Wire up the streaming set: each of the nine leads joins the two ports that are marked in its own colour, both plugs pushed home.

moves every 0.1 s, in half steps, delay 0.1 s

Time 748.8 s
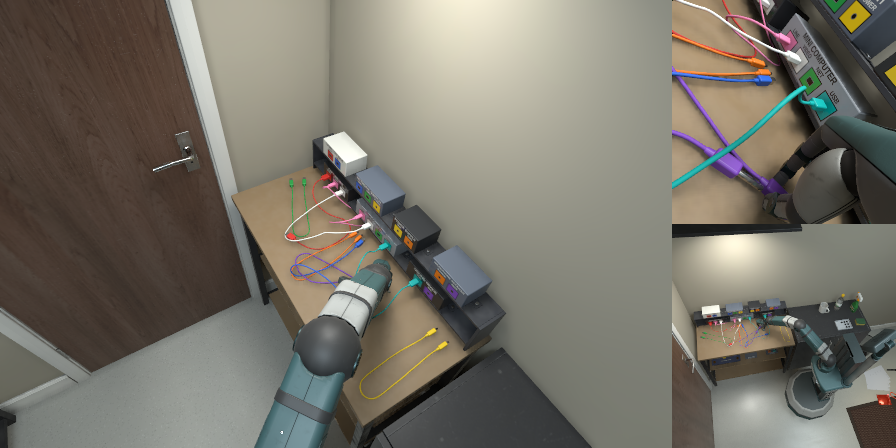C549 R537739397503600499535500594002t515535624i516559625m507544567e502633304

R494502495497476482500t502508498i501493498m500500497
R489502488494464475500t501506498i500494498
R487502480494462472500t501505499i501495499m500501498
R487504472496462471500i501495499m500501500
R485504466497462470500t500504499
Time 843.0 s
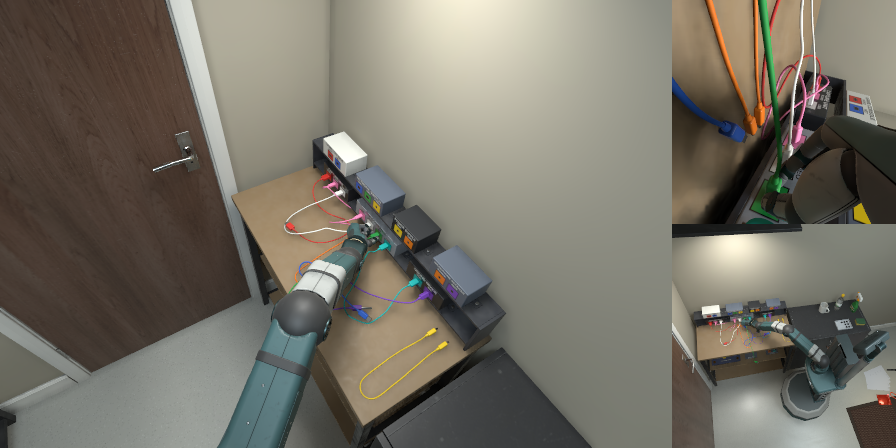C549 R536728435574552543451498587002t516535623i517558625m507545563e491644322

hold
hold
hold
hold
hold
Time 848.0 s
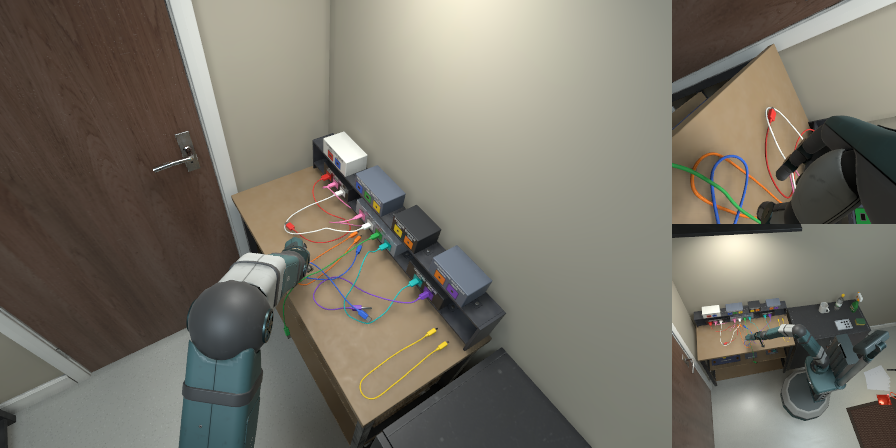C549 R483717399536591518465495593015t516526624i516569625m507543574e471606302

R461526474488510517500
R472528483491506512500
R483528490495504506500
R492518496
R496504498498500501500
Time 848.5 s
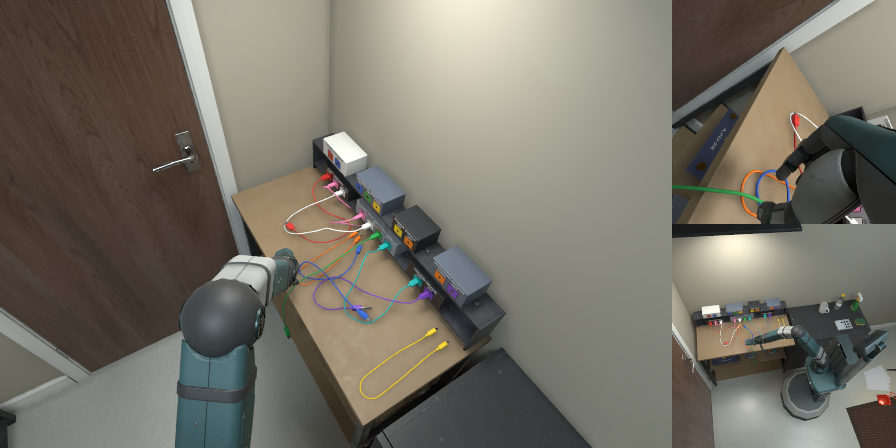C549 R477724394528595510470499596015t516526624i516569625m507543574e469607304

R497500500
hold
hold
hold
R500518500t500501500i500497499
R500540500t500504500i500495499m500500497
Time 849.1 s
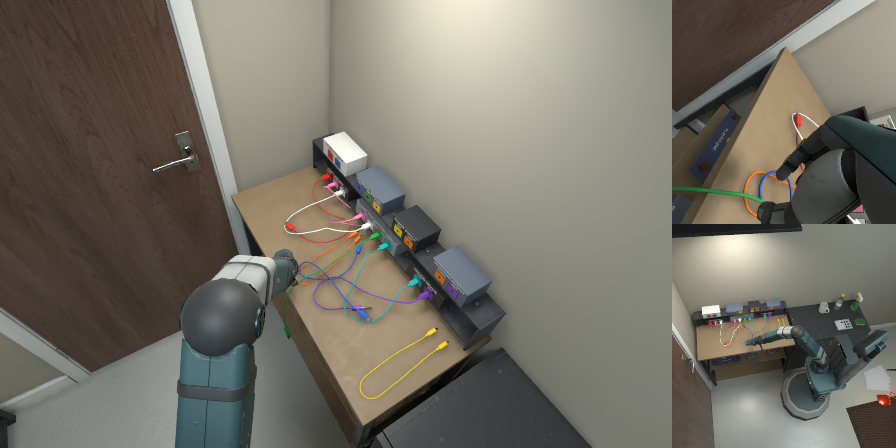C549 R476724394528595509470500595015t516526624i516569625m507543574e469608305

R500550500t500501500i500498500m499500500
R500546500t500503500i500497500m500500498
R500538500t499498501i499502501m500500502
R500532500m500500501
R500526500
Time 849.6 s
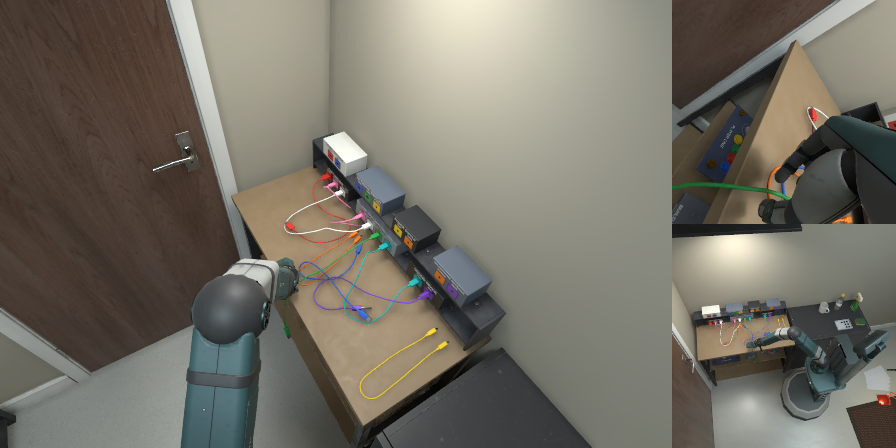C549 R476736394528595509470500595012t515527624i515566625m506543573e470615311

R500518500
hold
hold
R500500500t500507500i500493500
hold
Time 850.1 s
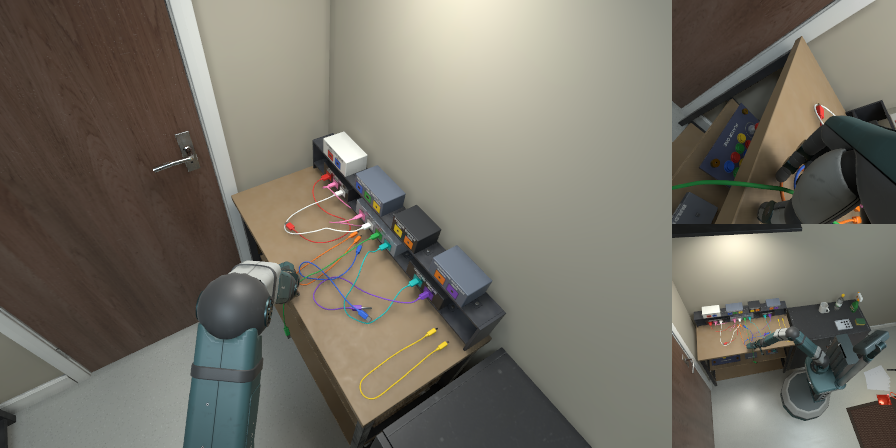C549 R476739394528595509470500595014t515526625i515567626m506543574e470616312

Rt500507500i501493500
Rt500506499i501493499
Rt500506500i501493500
Ri501494500
Rt500505500i500494500
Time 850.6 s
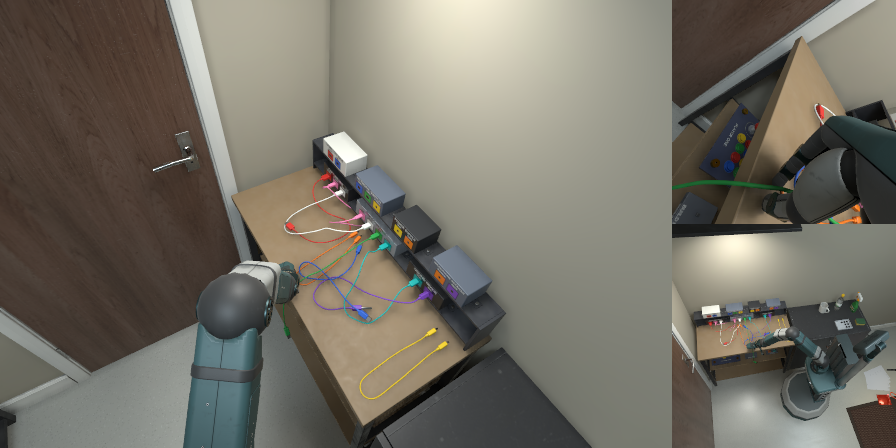C549 R476739394528595509470500595000t515536625i516556626m506543574e470616312

Rt500506499
Rt501503499i501496499
Rt501506498i501493498m500500498
Rm500500497
Ri501494498m500500497
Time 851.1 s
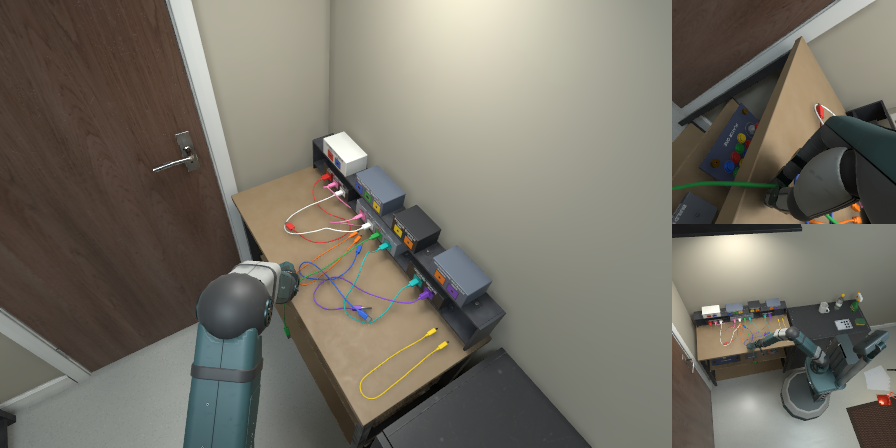C549 R476739394528595509470500595000t515541624i517551625m506543573e470616312

Rm500500497
R500496500m500500497
R499480498499498498500m500500497
R499458498m500500497
R500438500499498498500m500501498
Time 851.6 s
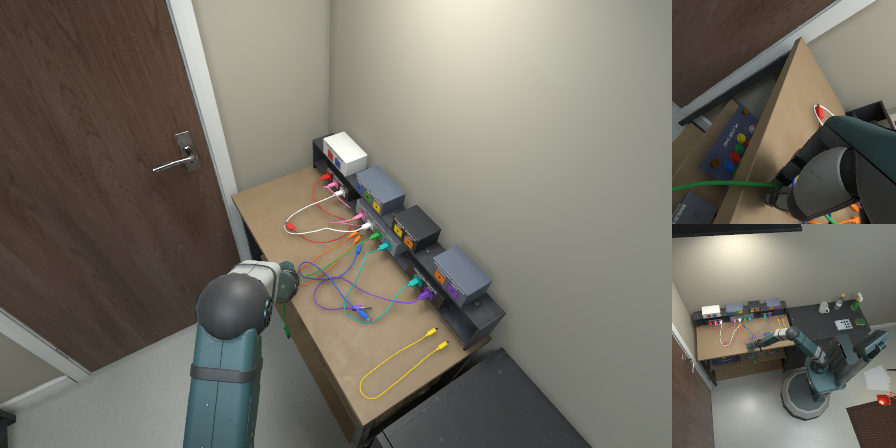C549 R476735394529595509469500595000t515541624i517550625m506543568e470613310

R503426500498496497500
R504422499498496497500
R507418500496496495500
R513418500498494494500
R516420501497494492500
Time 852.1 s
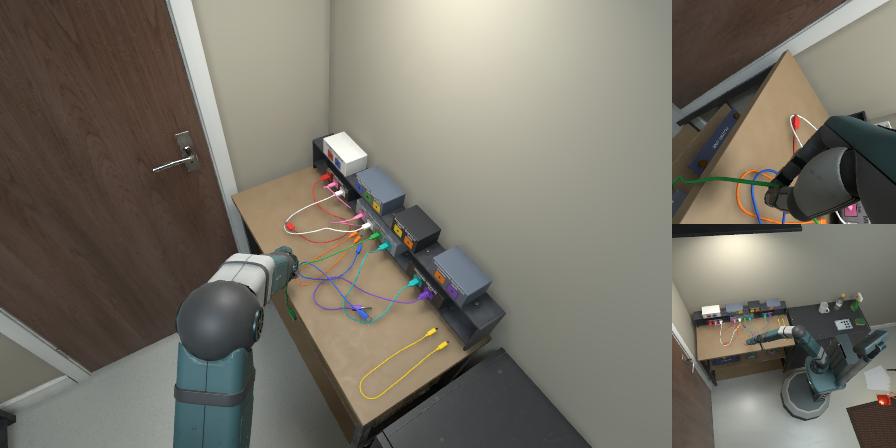C549 R477716394532594509466503594000t515541624i517551625m506544567e469603299

R519422498494494492500
R526422498493492490500
R534424495493490490500
R538430491492490489500
R546436488490488487500
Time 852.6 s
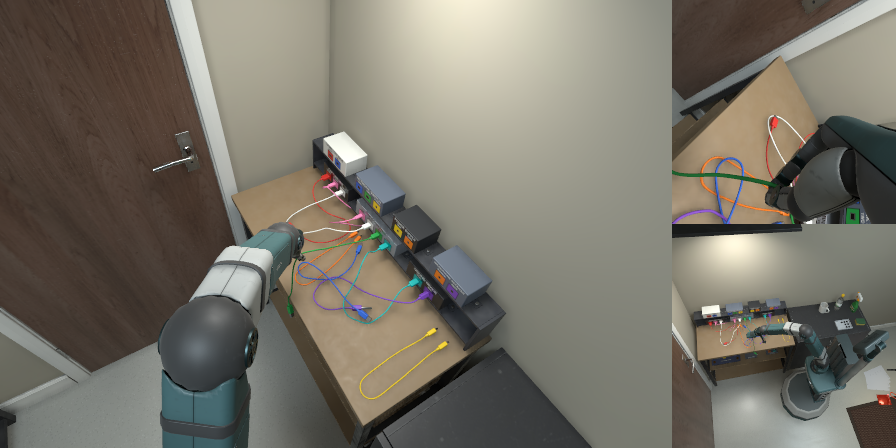C549 R485695393539592506460511591000t515541624i517551625m506544567e470596290

R555444484486486485500
R565458477485486484500
R571470472485484484500
R572484466484484485500
R573498464483486488500
